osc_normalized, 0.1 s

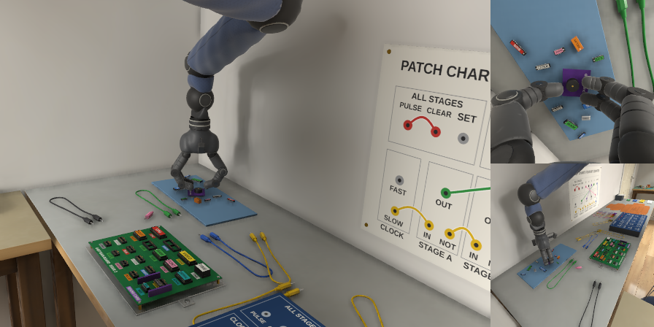R 888 -263 28, -1 0 -100, -31 95 0, 28, tips 0 -26 158, 15 24 160, -15 25 160. Camera -346 -635 507, 94 18 -30, 20 -98 4

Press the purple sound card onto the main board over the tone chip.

[0.000, 0.000, 0.000, 0.000, 0.000, 0.000, 0.63, 0.000, 0.000, 0.000, 0.000, 0.000, 0.000, 0.000, 0.000, 0.000]
